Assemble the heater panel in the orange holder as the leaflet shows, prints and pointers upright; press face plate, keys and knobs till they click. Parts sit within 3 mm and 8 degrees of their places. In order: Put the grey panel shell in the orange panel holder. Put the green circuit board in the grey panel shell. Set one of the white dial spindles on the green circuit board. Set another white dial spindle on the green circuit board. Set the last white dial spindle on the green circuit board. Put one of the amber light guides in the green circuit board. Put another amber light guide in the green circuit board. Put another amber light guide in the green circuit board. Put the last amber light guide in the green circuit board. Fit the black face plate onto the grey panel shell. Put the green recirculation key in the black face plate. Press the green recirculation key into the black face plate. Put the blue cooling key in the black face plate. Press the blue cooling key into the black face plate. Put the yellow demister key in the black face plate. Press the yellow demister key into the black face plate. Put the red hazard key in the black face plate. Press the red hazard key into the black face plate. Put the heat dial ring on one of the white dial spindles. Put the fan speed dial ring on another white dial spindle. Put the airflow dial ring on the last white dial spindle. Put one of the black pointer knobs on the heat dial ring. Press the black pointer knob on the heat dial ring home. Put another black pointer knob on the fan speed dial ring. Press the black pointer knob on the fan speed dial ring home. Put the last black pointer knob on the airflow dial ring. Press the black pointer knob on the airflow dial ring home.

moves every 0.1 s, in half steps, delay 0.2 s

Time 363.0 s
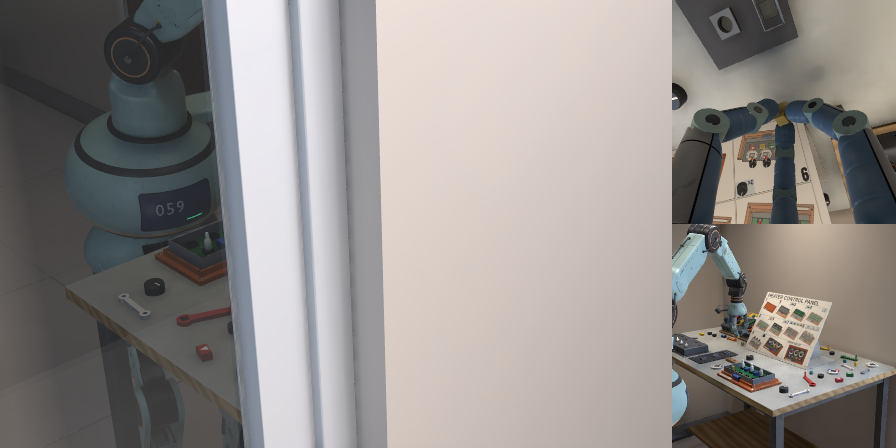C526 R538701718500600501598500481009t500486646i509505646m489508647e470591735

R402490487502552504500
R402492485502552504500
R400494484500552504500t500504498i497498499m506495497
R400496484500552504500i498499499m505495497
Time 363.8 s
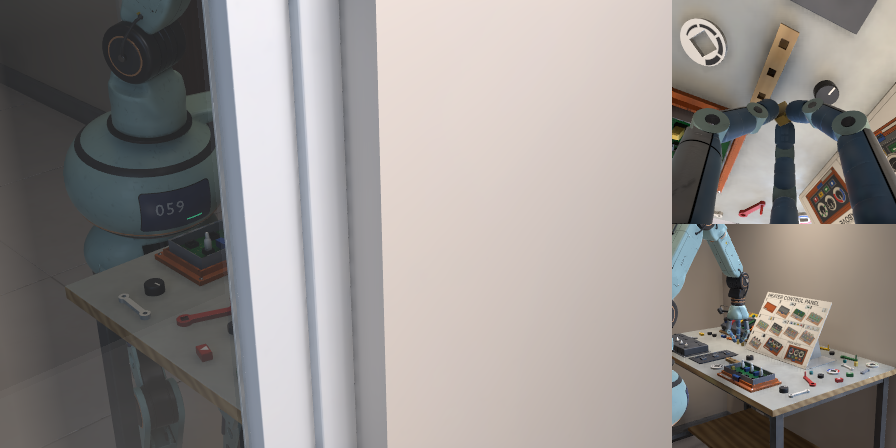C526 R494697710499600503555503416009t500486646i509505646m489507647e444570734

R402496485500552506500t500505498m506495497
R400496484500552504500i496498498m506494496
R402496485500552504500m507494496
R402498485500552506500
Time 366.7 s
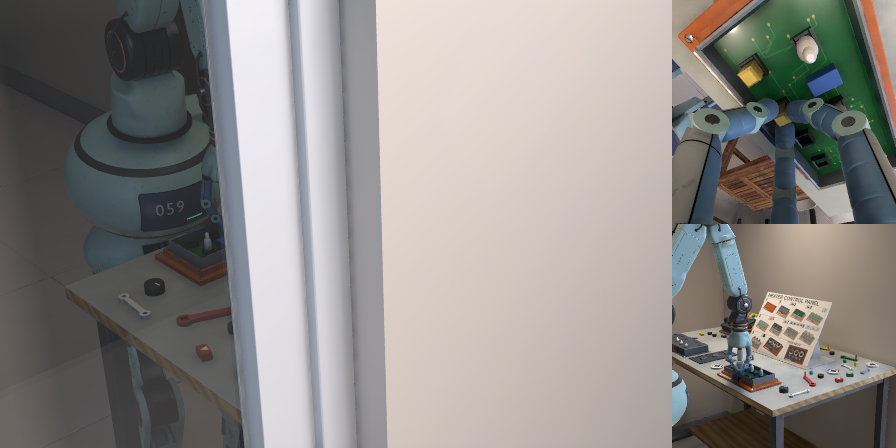C526 R445712702497600503465502406010t500486647i509506646m489508647e428568725

Ri504502500
Rt500498500i504502500m497501500
Ri504502501
R500496500m499500500
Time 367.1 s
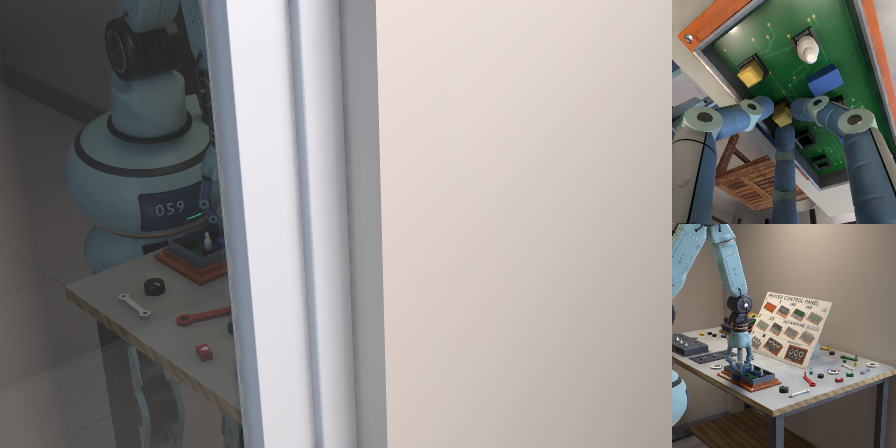C526 R445712702497600503465502406019t500481647i513508646m485510647e428568725

R500484500
R500468500t500499500m499500500
R498448498i501501500
R498436486
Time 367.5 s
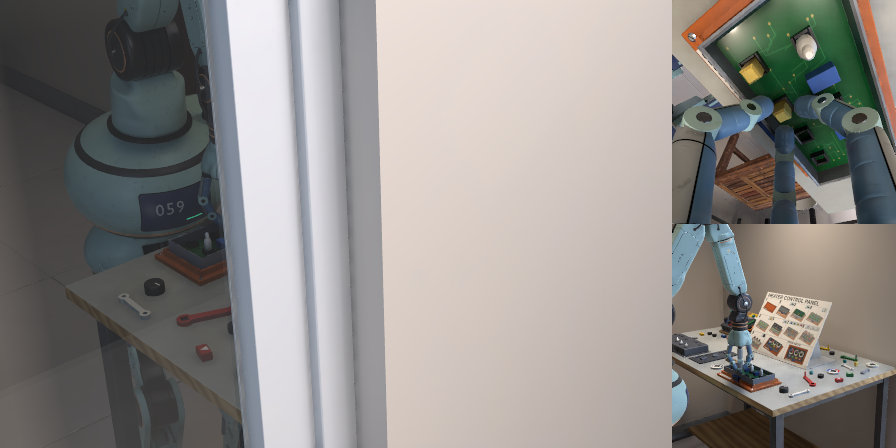C526 R445710702497600503466502406022t500481647i516509647m484510647e427567726

R494450448500502500500
R491472412500504500500
R491482406500504500500
R493486424500504500500
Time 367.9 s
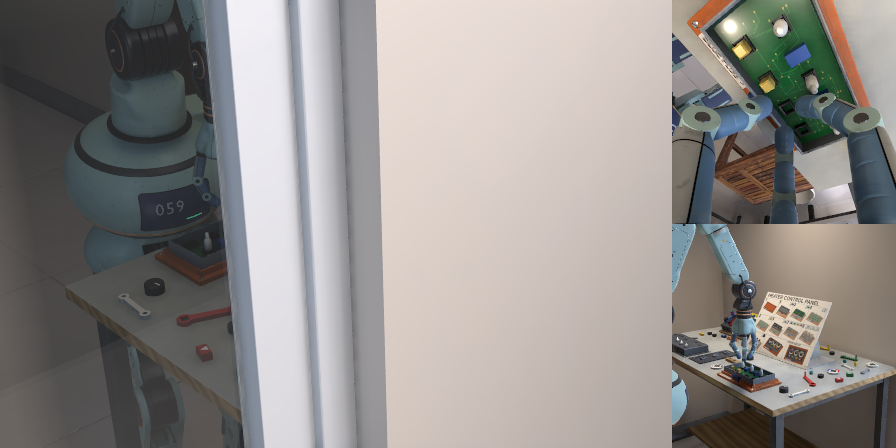C526 R444699694498600503465502407024t500480647i517510647m483510647e421562734

R494496452
R497506476
R500508490
hold
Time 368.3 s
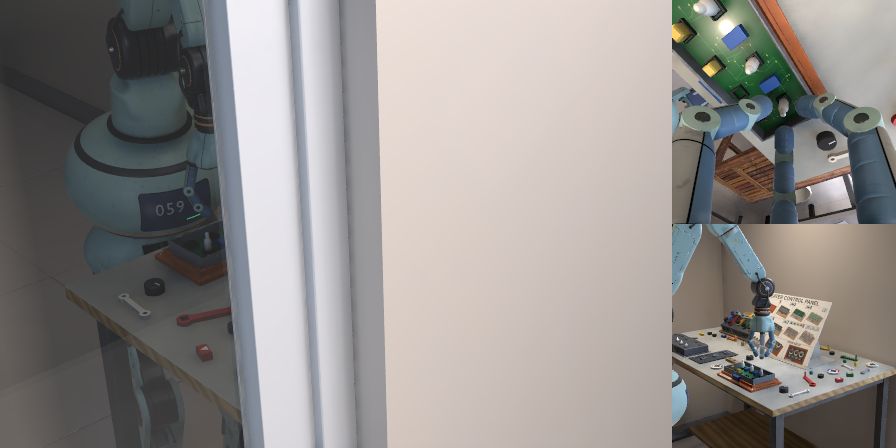C526 R443697680498600504462503407024t500480647i517510647m483510647e421565727

R500500500498500500500
hold
hold
B501500501
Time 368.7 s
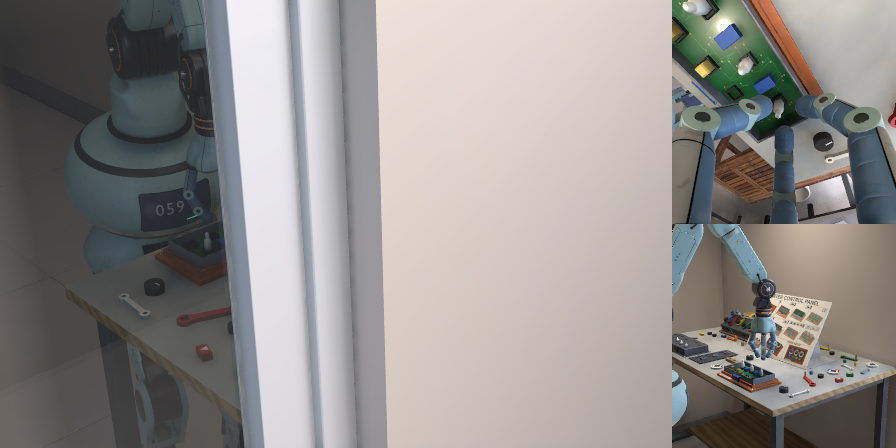C526 R443698679498600503462502407024t500480647i517510647m483510647e422566726

B509501511
B522502528
B535504544
B544506555
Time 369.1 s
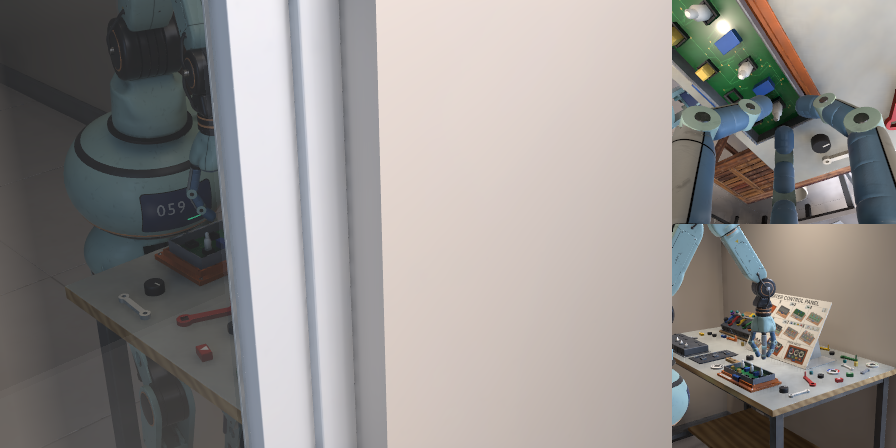C526 R446697679498600502465502406024t500480647i517510647m483510647e423566725

B545507557
B540505550
B528503536
B513502517
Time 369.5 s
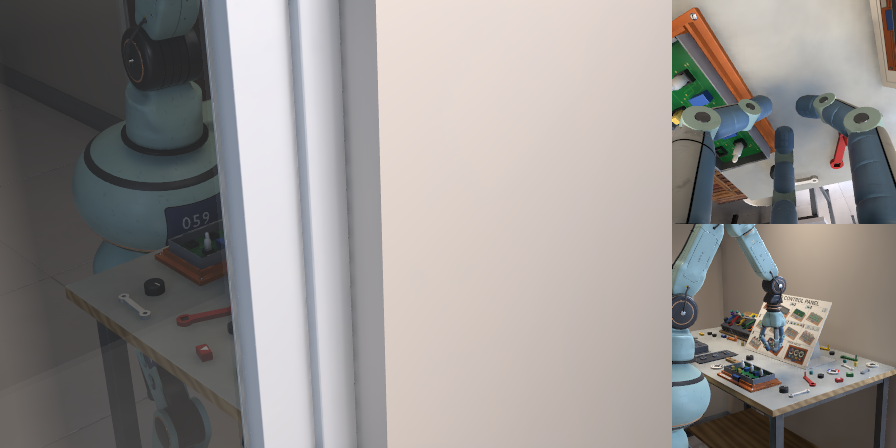C526 R470698670497600502480502402024t500480647i517510647m483510647e439566714

hold
hold
hold
hold
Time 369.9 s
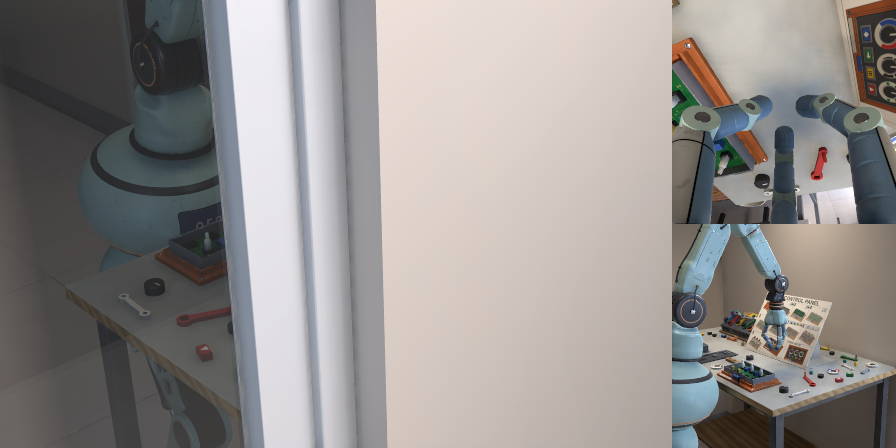C526 R477698670497600502485502401024t500480647i517510647m483510647e446566710

hold
hold
R492496486
R483492463
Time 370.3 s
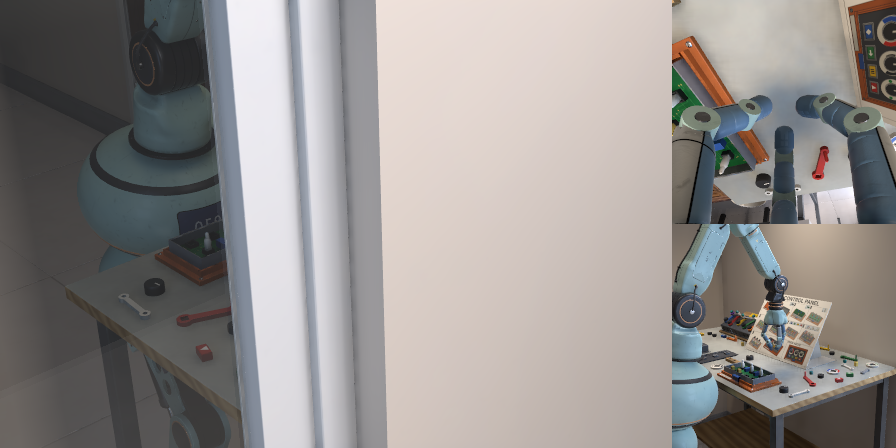C526 R477698669498600502485502401024t500480647i517510647m483510647e446566710

R470492433500502500500
R459494405498504500500
R454496386498506500500
R454496378498508500500
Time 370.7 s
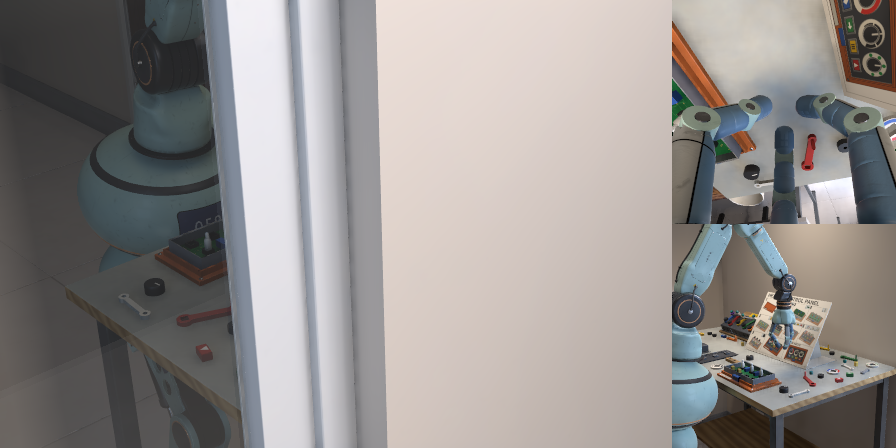C526 R472696658498600502484502401024t500480647i517510647m483510647e445567707

R458496374498510500500
R464496373498512500500
R477500371498514500500
R494504374498514500500
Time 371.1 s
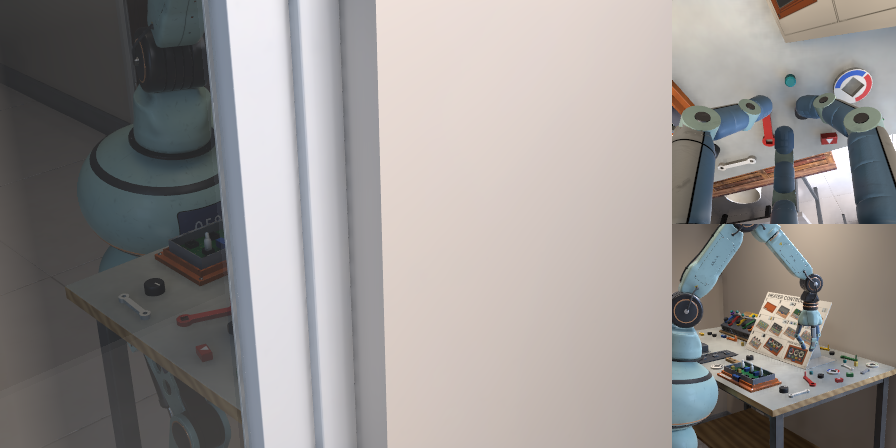C526 R463695632499600502477502403024t500480647i517510647m483510647e443573694

R522510379496510500500
R548516388496508500500
R574522399
R589528413
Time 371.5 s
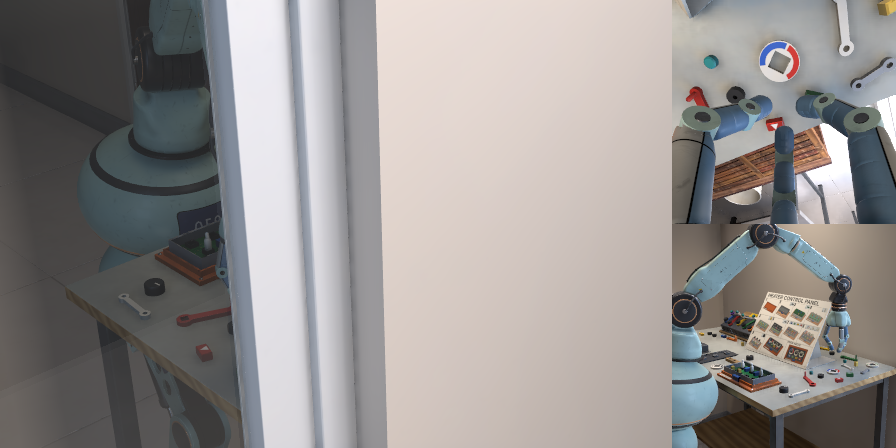C526 R465696605499600502469501405024t500480647i517510647m483510647e444587678

R586530433496498500500
R576530453496496498500
R553526472
R528522487
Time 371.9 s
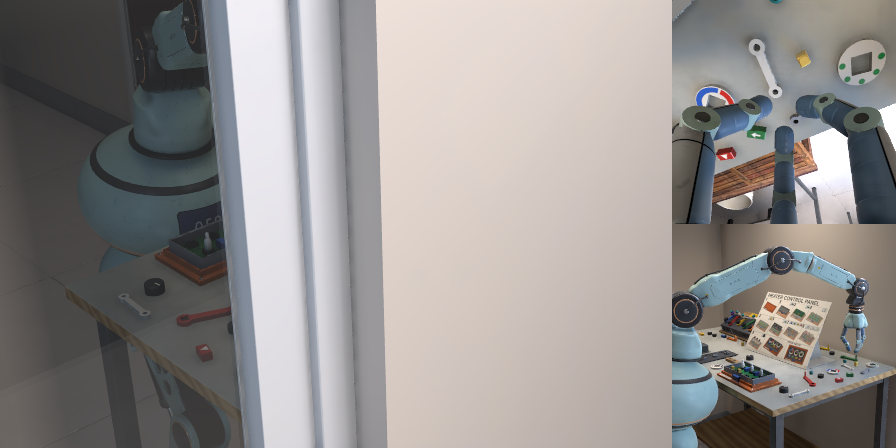C526 R482702587499600501468501405024t500480647i517510647m483510647e452610665

R512512494
hold
hold
R502500500
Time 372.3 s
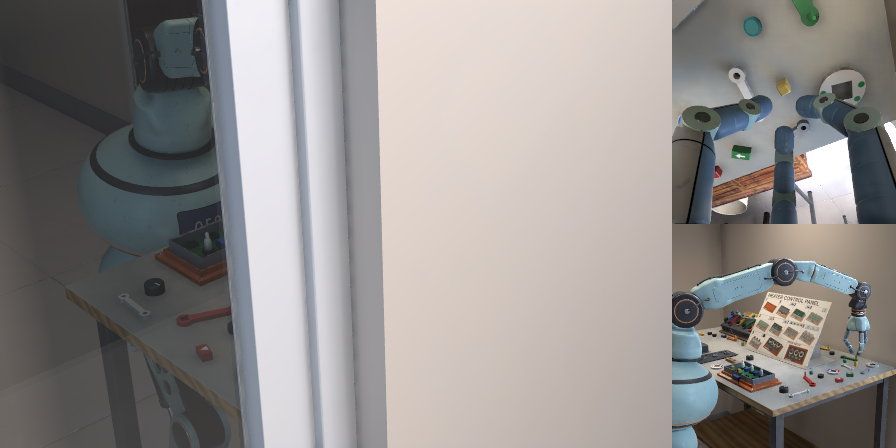C526 R488706585500600500469500405024t500480647i517510647m483510647e455621662

R502502500
R502514500500498500500
R502528500
R504540500
R504546500
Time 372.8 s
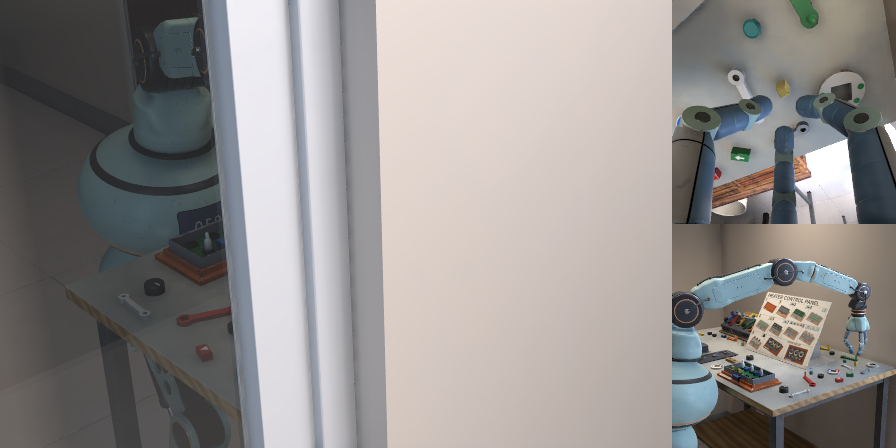C526 R488707585500600500470500405024t500480647i517510647m483510647e455621662

R502538500
R500528500
R500514500
hold
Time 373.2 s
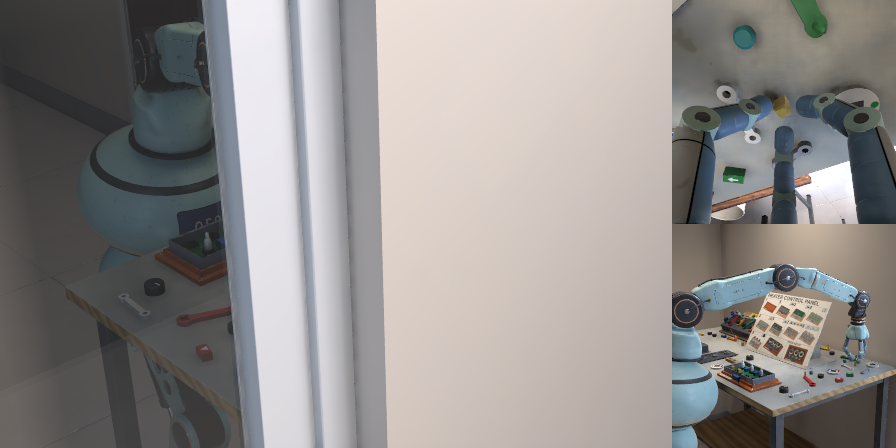C526 R489716585500600500470500405024t500480647i517510647m483510647e456626661

hold
Rt500505500i495497500m505497500
hold
Rt500505500i495497500m505497500
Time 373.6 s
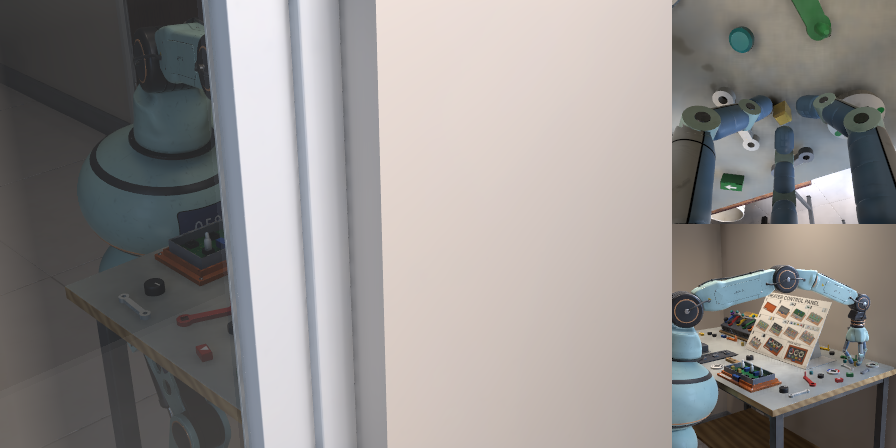C526 R489718585500600500470500405024t500480647i517510647m483510647e456627661

Rt500505500i495497500m505497500
Rt500501500i495497500m501499500
Ri495497500
Rt500503499i498498499m504497498
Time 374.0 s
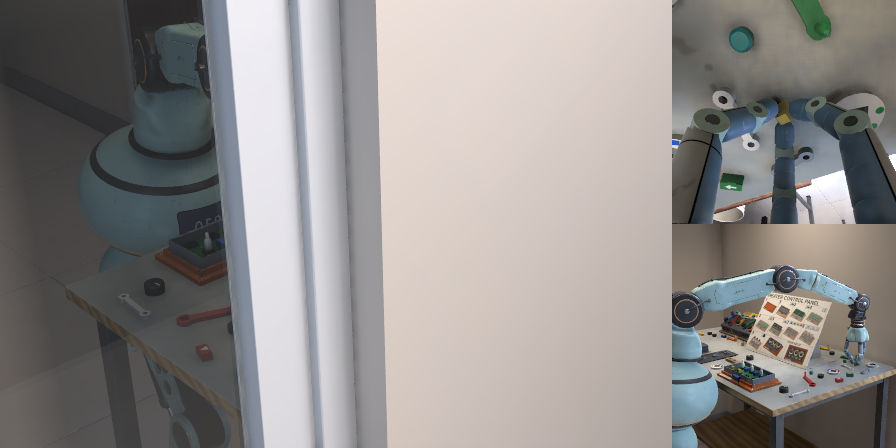C526 R489718585500600500470500405012t500486647i511507647m488508648e456627661

Rt500507497i495497496m509495495
Ri496498497m508495496
Rt500505498
hold
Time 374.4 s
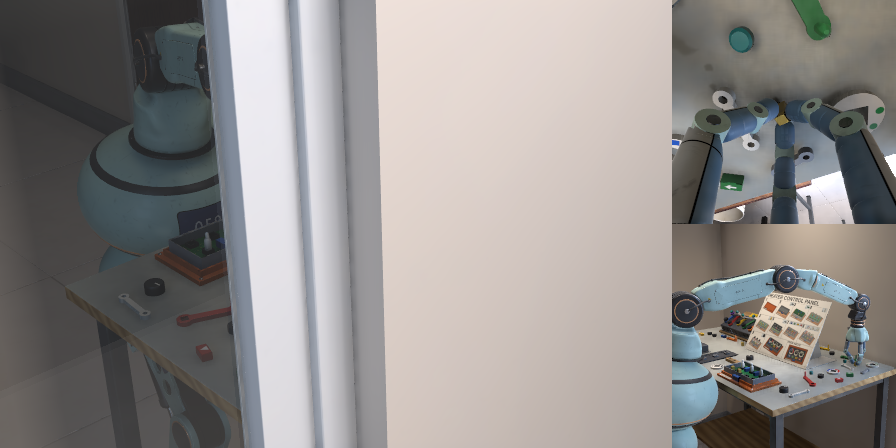C526 R489718585500600500470500405009t500486647i509505647m489508647e456627661

Rm506494497
hold
R500498500
R500484500
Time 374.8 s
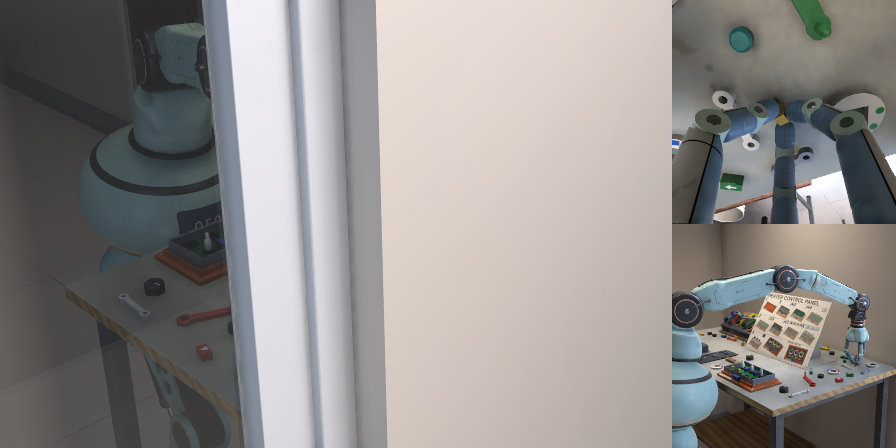C526 R489718585500600500470500405009t500486647i509505646m489507647e456627661

R498466502
R484444511500502500500
R465428525500506500500
R438432546502510500500
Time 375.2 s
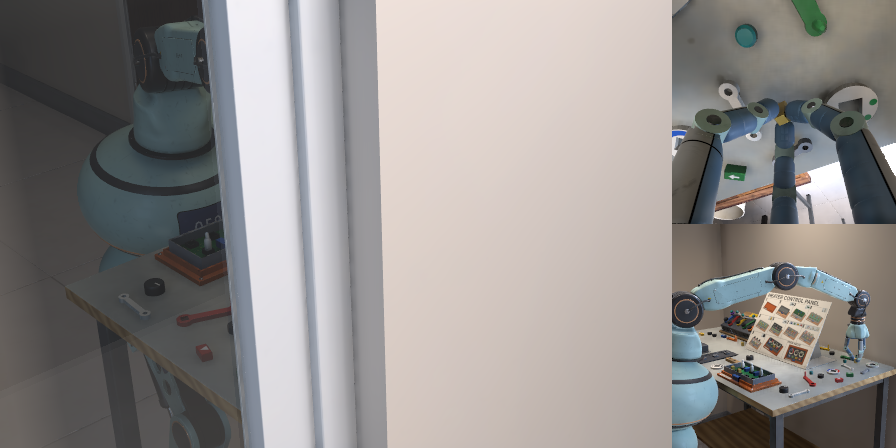C526 R488713585500600500470500405009t500486647i509505646m489507647e456625661

R420452565502514500500t500506497m507494496
R415468577502514502500i495498497m507493496
R417478587502512502500t500507497i494497497m508493495
R430484602i495497497
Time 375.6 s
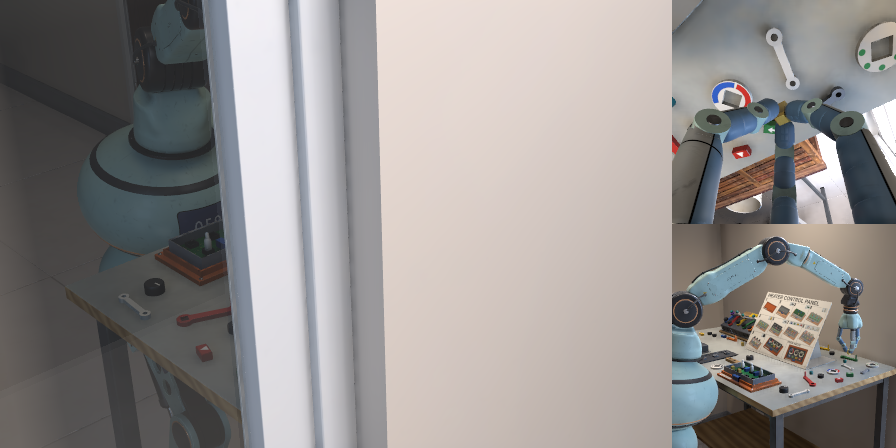C526 R474700596500600500462500408009t500486647i509505646m489507647e450602669

R448488612504502502500
R472490619504496502500
R492492620504494500500
R504490622504492500500
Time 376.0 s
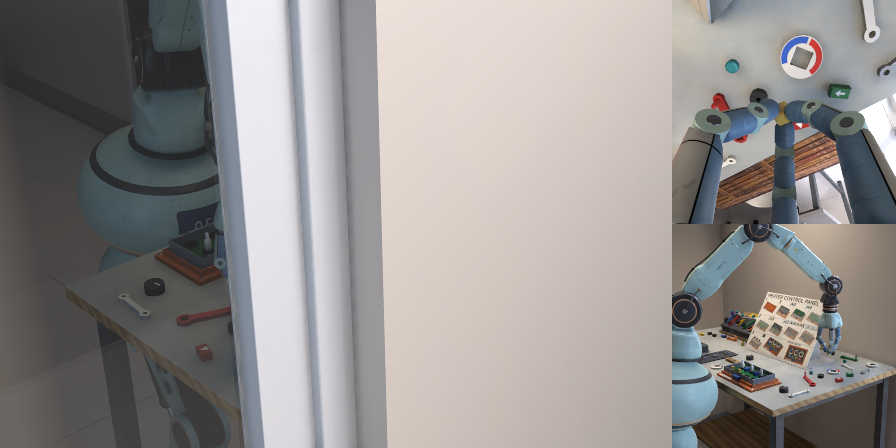C526 R460697619500600500459500409008t500487647i509505646m489507647e443582683

R512490618504492502500
R514492603504494502500
R513498581504496500500
R510506552
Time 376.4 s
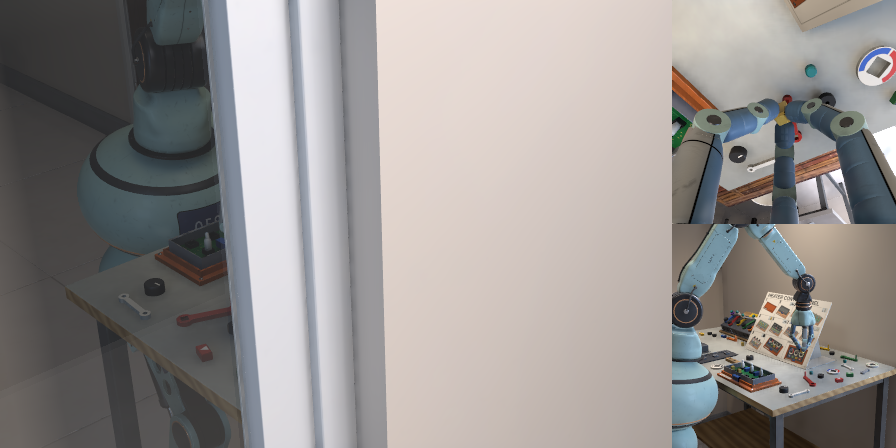C526 R461694645499600501464501407008t500487647i509505646m489507647e441570699

R507510528502498500500
R504506510
R502502504i496498498m507492496
hold
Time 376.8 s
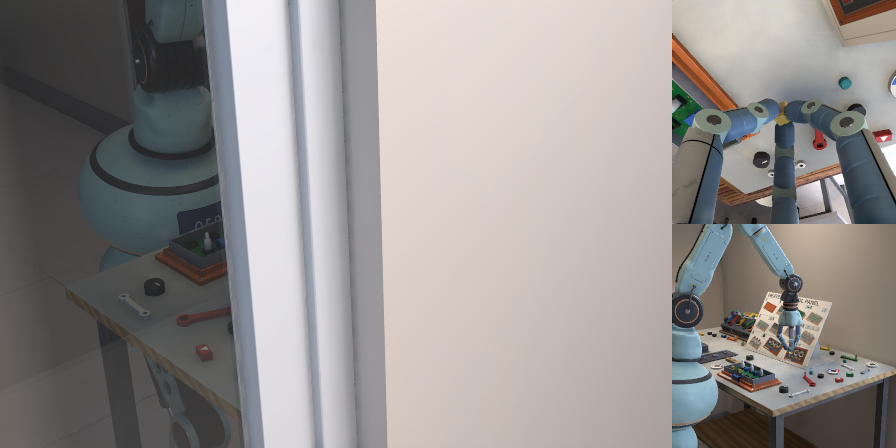C526 R462695655499600502465502406008t500487647i509505646m489507647e441566706

hold
B498500500
B490500500
R498500500 B476500500
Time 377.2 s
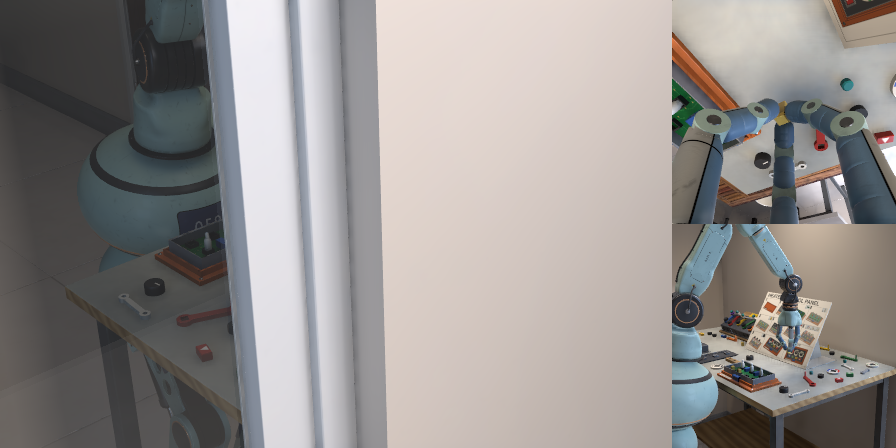C526 R462695655499600503465502406009t500486647i509505646m489507647e441566706

B461500500
B452500499
B452500499
B459500500
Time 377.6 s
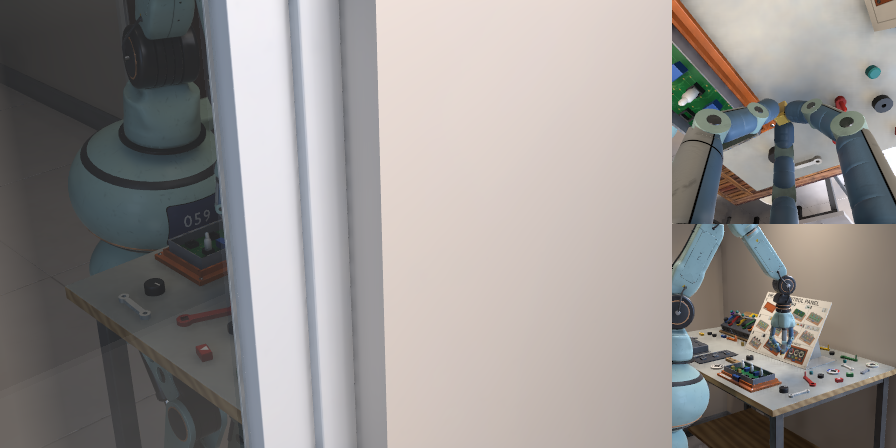C526 R454696664499600503465502406009t500486647i509505646m489507647e435566712

B473500500
B489500500
Ri497498499m508492495
hold
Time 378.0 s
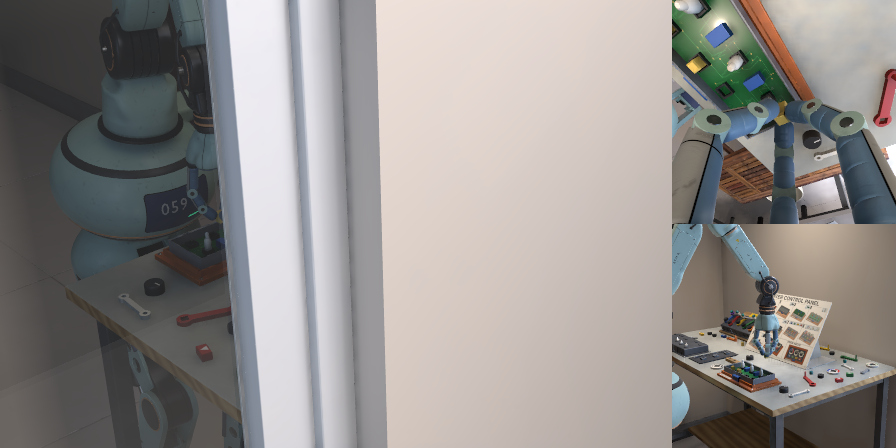C526 R443695676499600502465502406009t500486647i509505646m488507647e423566726

hold
hold
hold
hold
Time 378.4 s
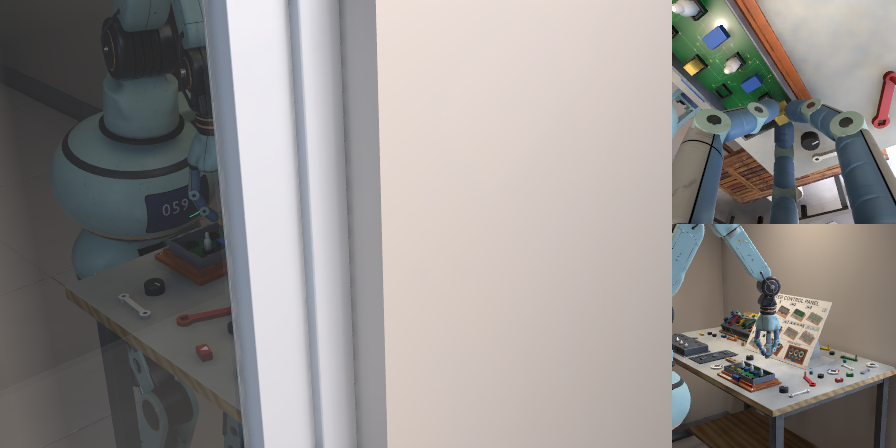C526 R444696675499600503465502406009t500486647i509505647m489507647e423566726

R500500502
R496500514
R489502530
R478502557
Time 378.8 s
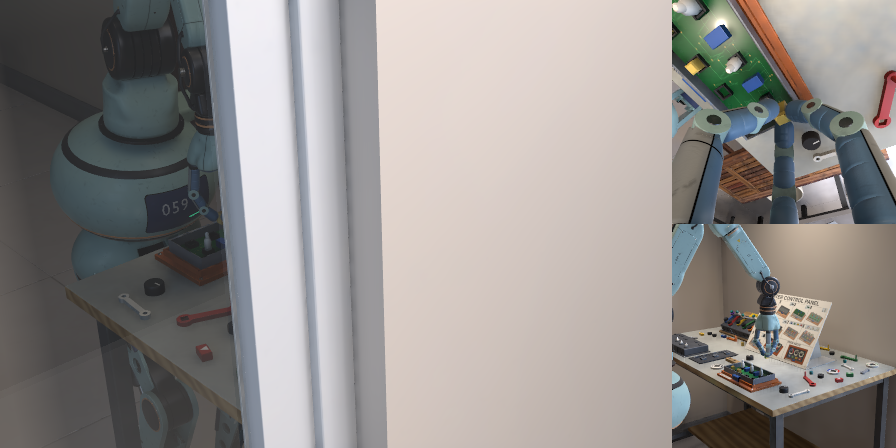C526 R444696676499600503465502406009t500486647i509505647m489507647e423566726

R471502579502502500500
R473514575
R478530559
R489542532
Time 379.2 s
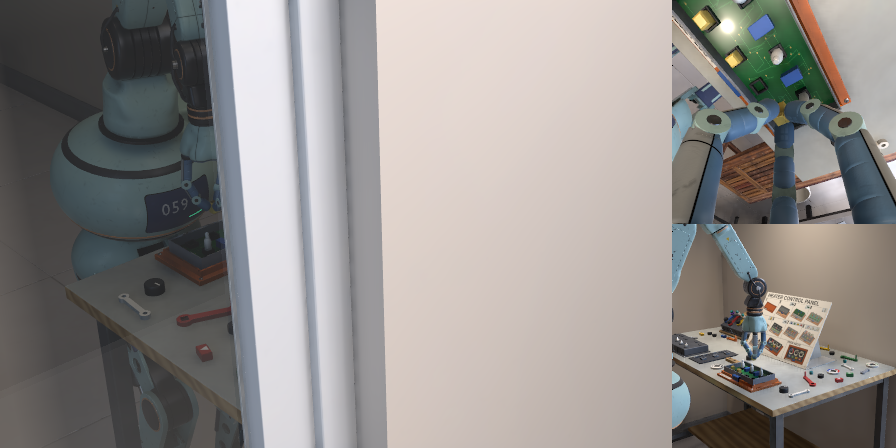C526 R439696689499600503465503406008t500486647i508504646m489507647e420563733

R496548510
R500542500
R500530500
R500514500
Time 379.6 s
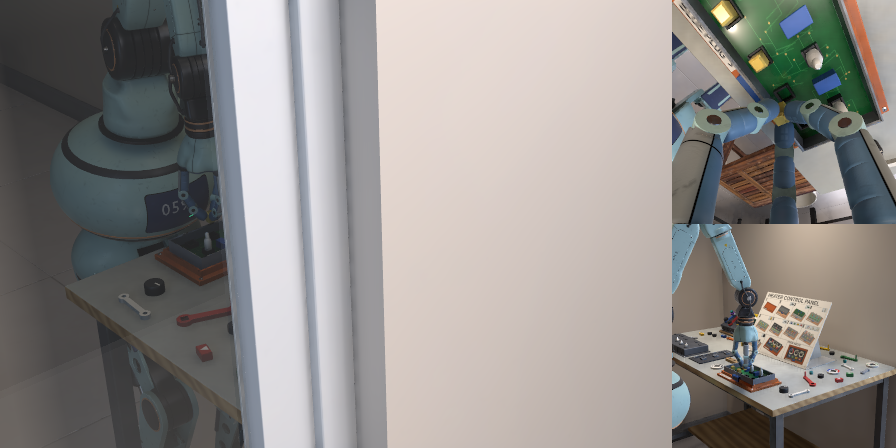C526 R436706695499600504464503407008t500486647i508504646m489507647e421564730

hold
Rt499507497i499499499
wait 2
R502502498500498504500
R502504496500496506500
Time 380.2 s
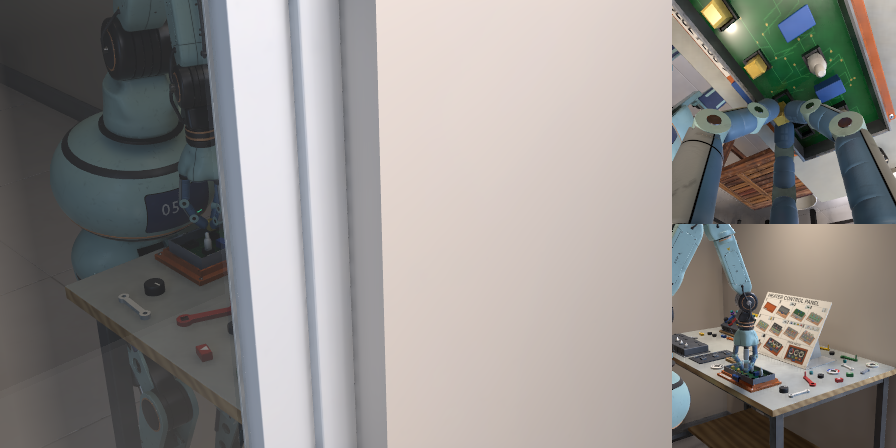C526 R436708695499600504465503407008t500487647i508504646m489507647e423566727

R502510496502498506500
R502514498
R500514500
R500512500
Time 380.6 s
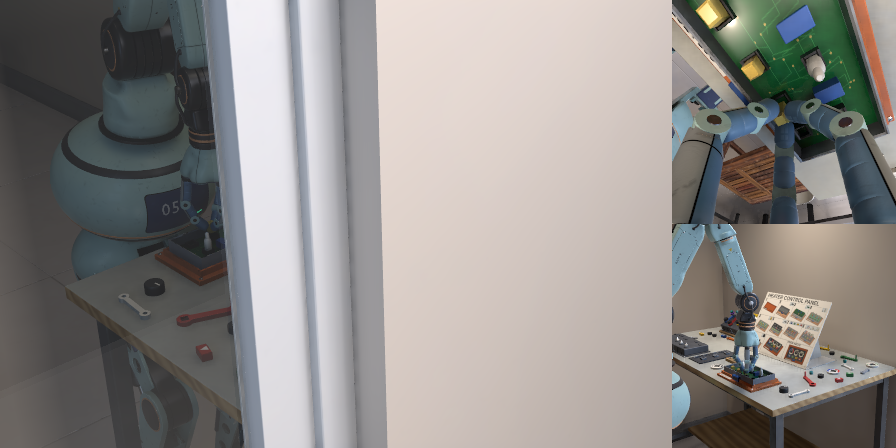C526 R437709695495600504466502406008t500487647i508505646m489507647e425567725

R500508500
hold
hold
Rt500505497i499500499m506494496
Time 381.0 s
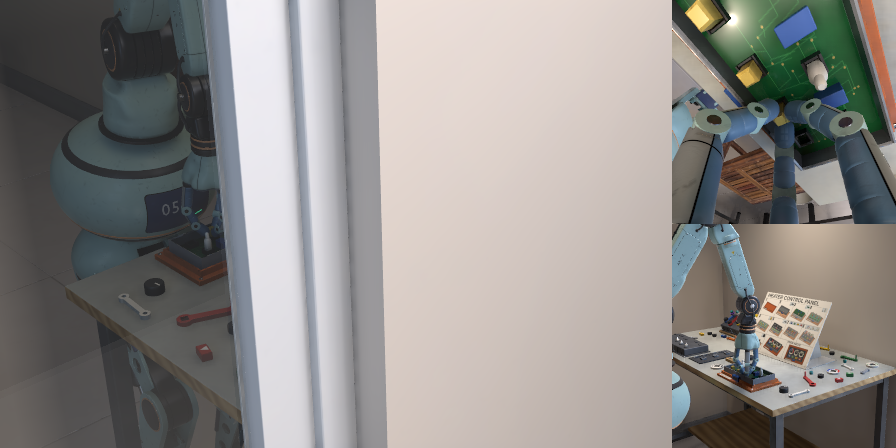C526 R437712694495600504466502406008t500487647i508504646m489507647e426569723

Rt500502499i499500500m502498499
Rt500499500i501500500m499500500
Rt500497500i503501500m497501500
Rt500495500i505503500m496502500
Rt500494500i507504500m494503499
Rt500497500m496502500
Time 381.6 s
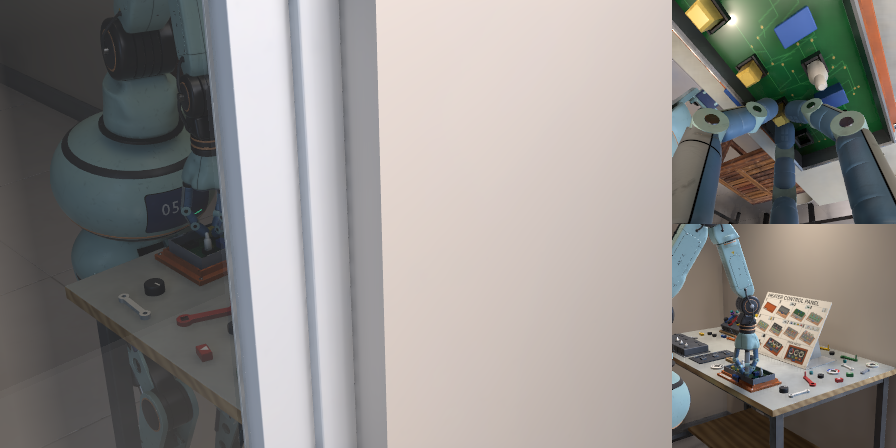C526 R437712695495600504466502406011t500485647i509505646m487508648e426569723

Ri504503501m498501500
R500498500t500501500
R500482500
R502464500500498500500t500500499i501501500
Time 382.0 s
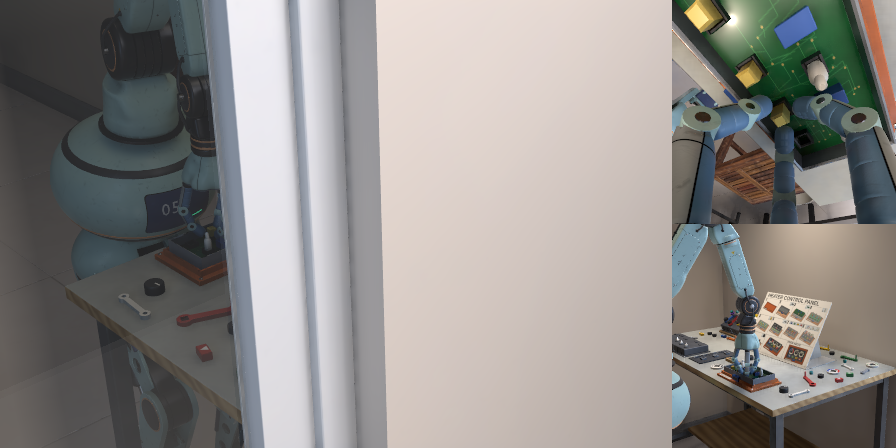C526 R437712695495600504466502406023t500480647i516509646m483510647e426569723

R514450502500494500500t500499500
R534444505500488500500
R570458512500476498500
R599478518502466498500
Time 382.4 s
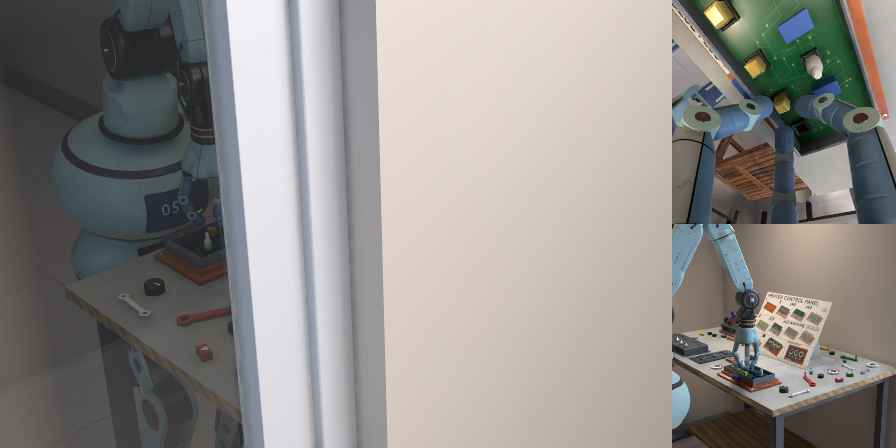C526 R438705695495600504468502405024t500480646i517510647m483510647e423565729

R613490520502462498500
R617496522502460496500
R615500524502458496500
R613502524502458496500
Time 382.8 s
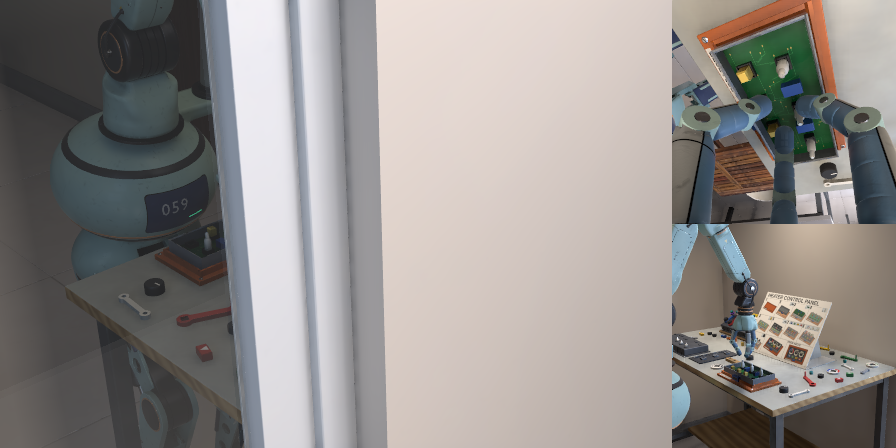C526 R457699698495600503490503401024t500480647i517510647m483510647e427564734

R615502524502460496500
R615500524500460496500
R615500524500458494500
R615500522500458494500
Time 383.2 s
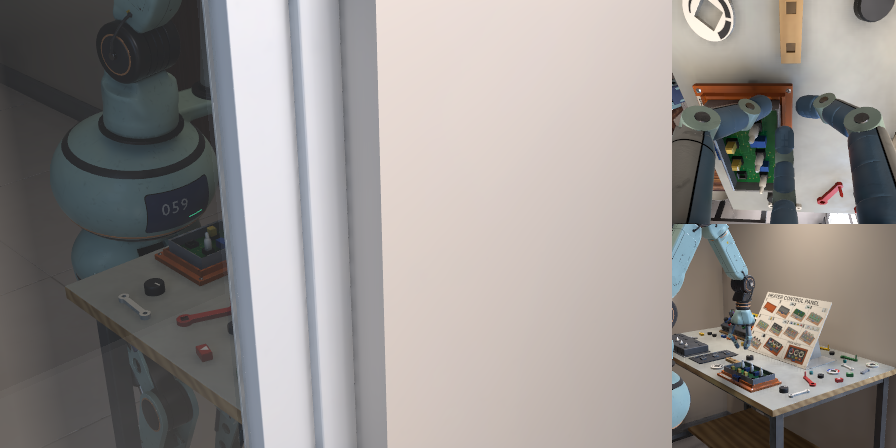C526 R482698704495600503521504402024t500480647i517510647m483510647e438569733

R615498518500460496500
R618498516500460496500
R618498516500460496500
R618496514500460496500
